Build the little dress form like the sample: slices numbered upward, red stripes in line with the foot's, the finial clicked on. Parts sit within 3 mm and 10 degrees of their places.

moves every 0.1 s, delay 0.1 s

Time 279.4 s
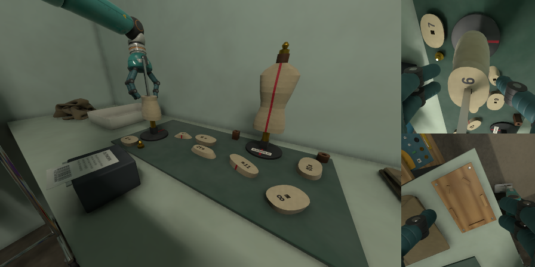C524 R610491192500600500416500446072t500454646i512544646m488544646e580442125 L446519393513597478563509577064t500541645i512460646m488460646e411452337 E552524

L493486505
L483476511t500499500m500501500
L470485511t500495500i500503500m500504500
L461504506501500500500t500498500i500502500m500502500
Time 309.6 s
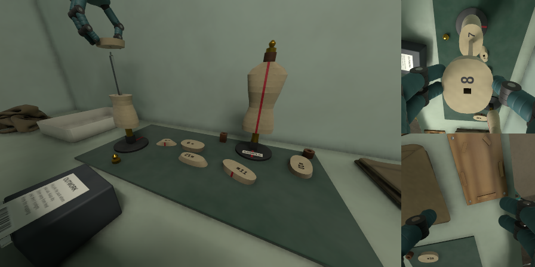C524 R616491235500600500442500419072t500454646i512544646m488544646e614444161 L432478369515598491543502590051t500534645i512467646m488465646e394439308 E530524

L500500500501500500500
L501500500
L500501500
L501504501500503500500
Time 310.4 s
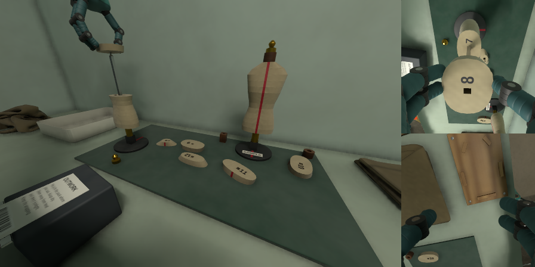C524 R616491235500600500442500419072t500454646i512544646m488544646e614444161 L432481369515598491547501588051t500534645i512467646m488465646e394440308 E530524

L500512500500500499500
L499520500499500498500
L499527500499500497500
L499532500498500496500
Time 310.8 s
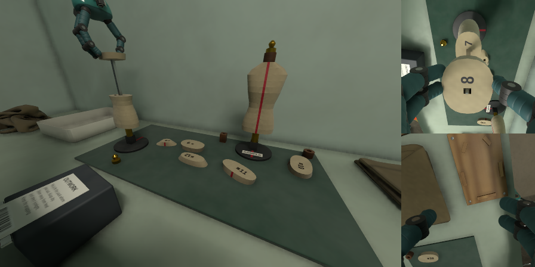C524 R616491235500600500442500419072t500454646i512544646m488544646e614444161 L432488369517598490547501588051t500534645i512467646m488465646e392443307 E530524

L499534501498500496500
L499536501
L499537500499500498500
L499530499
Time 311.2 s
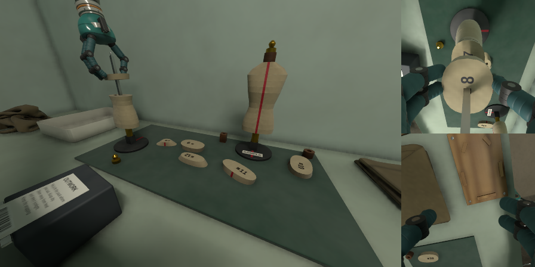C524 R616491235500600500442500419072t500454646i512544646m488544646e614444161 L432503370521597488547501588051t500534645i512467646m488465646e391447308 E530524

L500520500t500488498i500505500m500513498
L500509500t500496500i500502500m500504500
L500503500t500501500i500499500m500499500
Lt500502500i500498500m500498500
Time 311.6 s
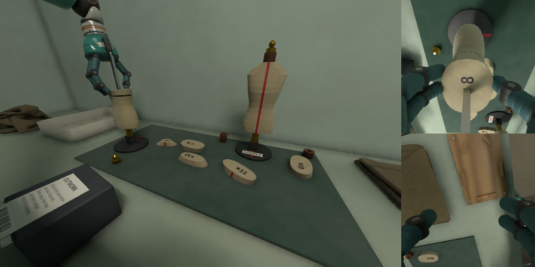C524 R616491235500600500442500419072t500454646i512544646m488544646e614444161 L432511370522597487547501588053t500535645i512467646m488464647e390448308 E530524

L500500500t500503500i500496500m500497500
Lt500504500i500496500m500496500
Lt500509500i500491500m500492500
Li500492500m500494500
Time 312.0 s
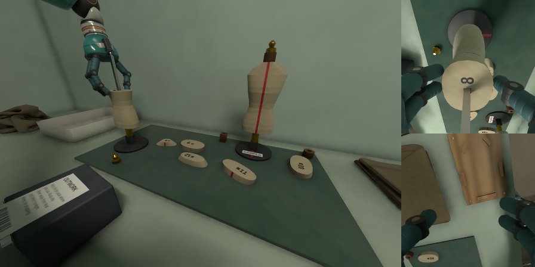C524 R616491235500600500442500419072t500454646i512544646m488544646e614444161 L432511370522597487547501588060t500539645i512463646m488461647e390448308 E530524

hold
hold
Li500498500
hold
hold
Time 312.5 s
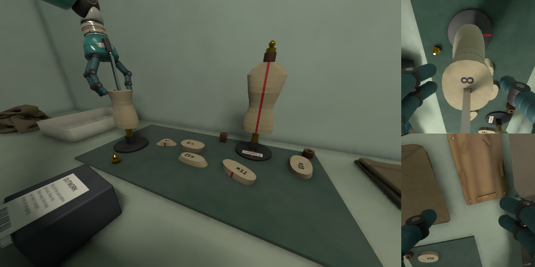C524 R616491235500600500442500419072t500454646i512544646m488544646e614444161 L432511370522597487547501588073t500546645i512456646m488456647e390448308 E530524

L491486505
L484473512t500497500i500503500m500503500
L491478526501500501500t500495500i500504500e522496516
L507493538t500497500i500503500
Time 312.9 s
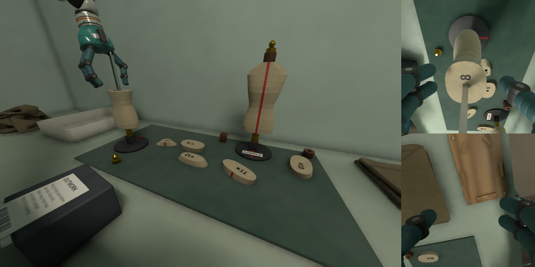C524 R616491235500600500442500419072t500454646i512544646m488544646e614444161 L428504375522597488547501588069t500544645i512457646m488457647e394447311 E530524

L527506542t500495500i500504500m500504500
L542517538500501502500t500501500i500500501m500501500
L550523530501501502500t500501500
L553527520502500502500i500499500m500499500
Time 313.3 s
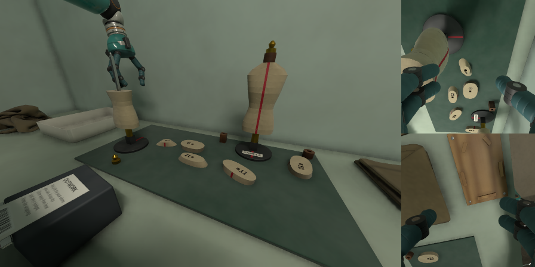C524 R616491235500600500442500419072t500454646i512544646m488544646e614444161 L443509391520597487548502588066t500542645i512459647m488459647e420454324 E530524

L552532509502500502500
L551535499501501502500
L548536487501501502500
L546537478
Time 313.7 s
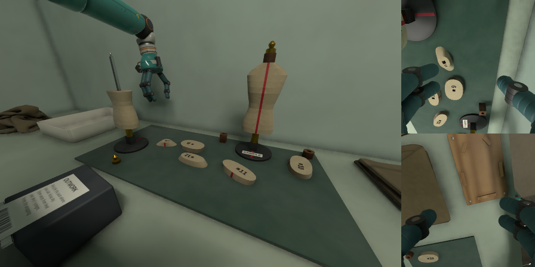C524 R616491235500600500442500419072t500454646i512544646m488544646e614444161 L465524390517598489549502587067t500543645i512459647m488459647e430460327 E530524

L539536470501500501500
L537536464501500501500e491498499
L533534460501500501500
L530532458
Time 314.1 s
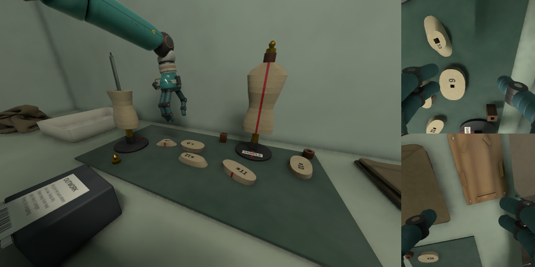C524 R616491235500600500442500419072t500454646i512544646m488544646e614444161 L481539376515598490549501587067t500543645i512459647m488459647e427460326 E530524

L522526464
L515519473500500500500
L507510486
L503503496
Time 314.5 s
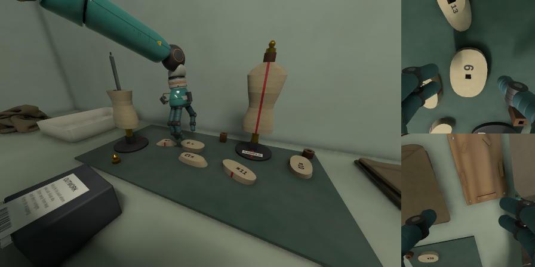C524 R616491235500600500442500419072t500454646i512544646m488544646e614444161 L488547364514599491549501587067t500543645i512459647m488459647e426461326 E530524

hold
hold
L502508500
L504516499499500501500
L504518499
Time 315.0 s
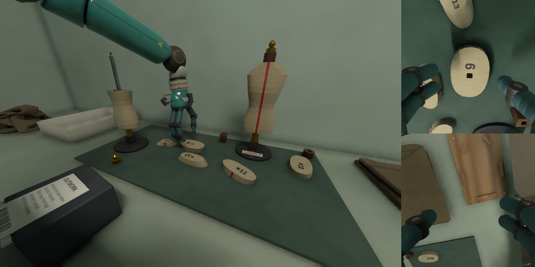C524 R616491235500600500442500419072t500454646i512544646m488544646e614444161 L489550364514598490549502587067t500543645i512459647m488459647e428463327 E530524

L503516500
L502514499
L501511499t500496500i500504500m500504500
L500506500t500495500i500505500m500505500
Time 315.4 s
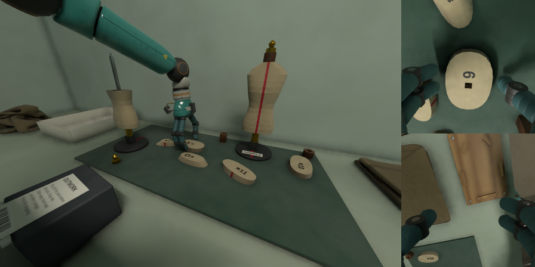C524 R616491235500600500442500419072t500454646i512544646m488544646e614444161 L490556363514599489549503587067t500543645i512459646m488459647e430466327 E530524

Lt500495500i500505500
Lt500495500i500505500m500505500
Lt500495500i500505500m500505500
Lt500495500i500505500m500505500
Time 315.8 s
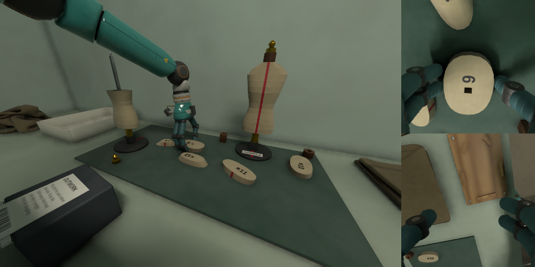C524 R616491235500600500442500419072t500454646i512544646m488544646e614444161 L490557364514599490549503587056t500537646i512464647m488464647e430467327 E530524

Lt500501500i500505500m500500499
Lt500499500i500501500m500501500
Lt500493499i500504499m500505499
Lt500486498i500507499m500510499
L500497500t500482496i500511498m500513498
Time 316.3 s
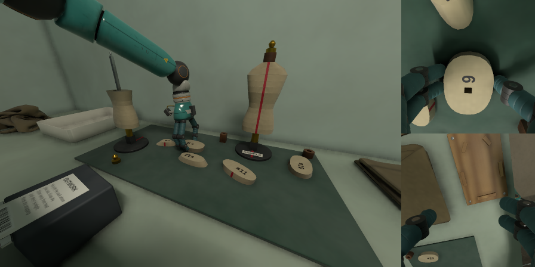C524 R616491235500600500442500419072t500454646i512544646m488544646e614444161 L490557364514599490549503587053t500536646i512467646m488465647e430467327 E530524

L499483500
L496466501t500483496i500513498m500514498
L488453501t500484496
L479447501e476469491
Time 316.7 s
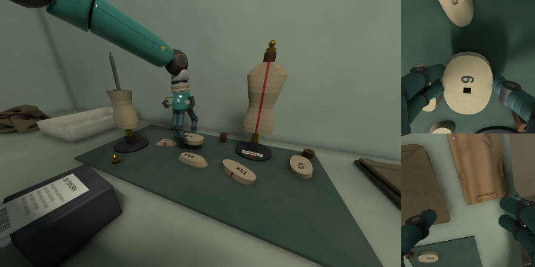C524 R616491235500600500442500419072t500454646i512544646m488544646e614444161 L488545364514599490549502587051t500534645i512467647m488465647e425460326 E530524

L474444502500499500500e474469489
L472445503e474473487
L471446502499499500500
L471445502499499500500
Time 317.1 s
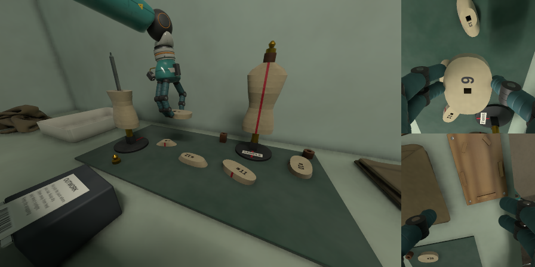C524 R616491235500600500442500419072t500454646i512544646m488544646e614444161 L476521365514599490547502588050t500534645i512468647m488466647e414448321 E530524

L471447502499499500500
L471447503500499500500
L471446503500499500500
L470446503500498500500
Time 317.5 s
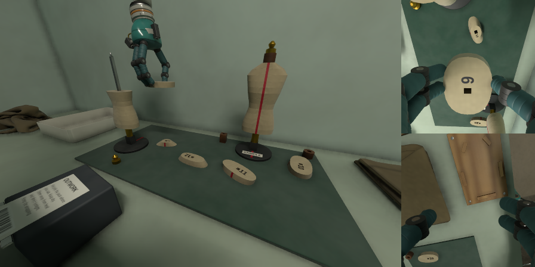C524 R616491235500600500442500419072t500454646i512544646m488544646e614444161 L463498366515598491546502589050t500534645i512468647m488466647e405441315 E530524

L466450503
L461455503
L454468504499499501500
L448482504e485498488
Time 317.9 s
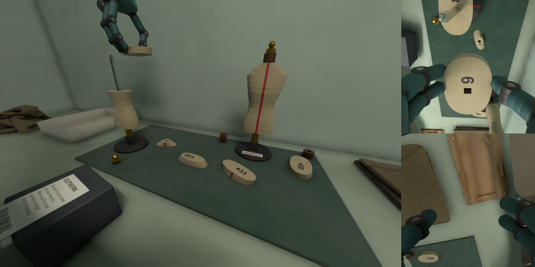C524 R616491235500600500442500419072t500454646i512544646m488544646e614444161 L447479368515598490544502590050t500534645i512468647m488466647e400438311 E530524

L455496504500499500500e485499489
L467502503
L483504501
hold
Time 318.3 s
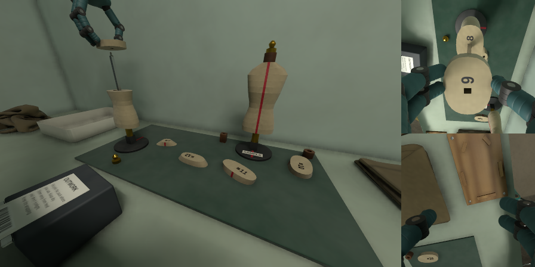C524 R616491235500600500442500419072t500454646i512544646m488544646e614444161 L432478369515598491543502590050t500534645i512468647m488466647e395438307 E530524

hold
hold
hold
hold
L499502502500502500500
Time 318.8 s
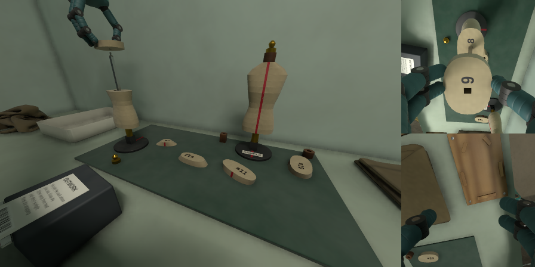C524 R616491235500600500442500419072t500454646i512544646m488544646e614444161 L432478369515598491544502590050t500534645i512468647m488466647e395438307 E530524

L498505503501504500500
L498507502
L499508501500501500500
L500508500
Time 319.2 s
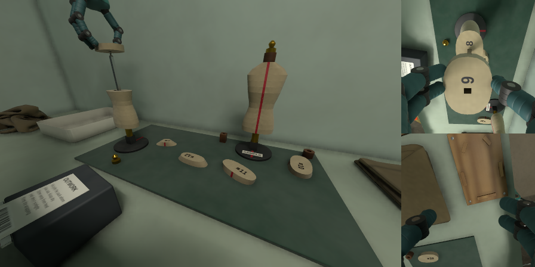C524 R616491235500600500442500419072t500454646i512544646m488544646e614444161 L431480370514599491547501588050t500534645i512468647m488466647e394439307 E530524

L501509500
L500515500500500499500
L499522500499500498500
L498528500498500497500
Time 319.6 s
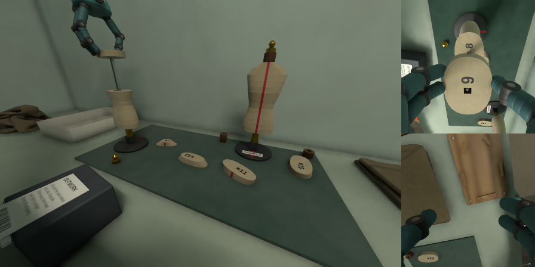C524 R616491235500600500442500419072t500454646i512544646m488544646e614444161 L431486370515598490547501588050t500534645i512468647m488466647e393441307 E530524

L499531500498500496500
L499534500499500497500
L499534500499500497500
L500527500
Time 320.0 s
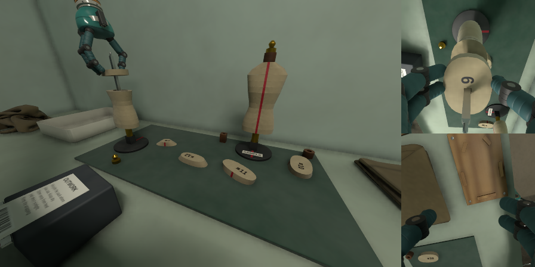C524 R616491235500600500442500419072t500454646i512544646m488544646e614444161 L431500370520597488547502588050t500534645i512468647m488466647e391444307 E530524

L500518500t500488498i500509498m500510498
L500509500t500496499i500503499m500504499
Lt500501500i500499500m500499500
Lt500502500i500498500m500498500
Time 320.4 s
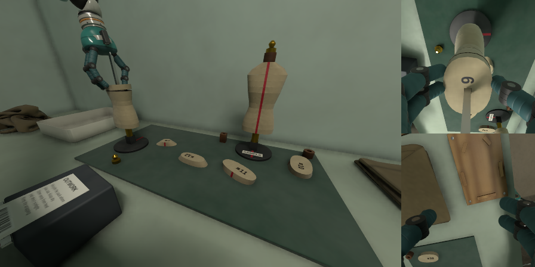C524 R616491235500600500442500419072t500454646i512544646m488544646e614444161 L431507370521597487547501588052t500535645i512467646m488465647e391446308 E530524

Lt500503500i500497500m500497500
Lt500504500i500496500m500496500
Lt500510500i500489500m500490500
Lm500492500
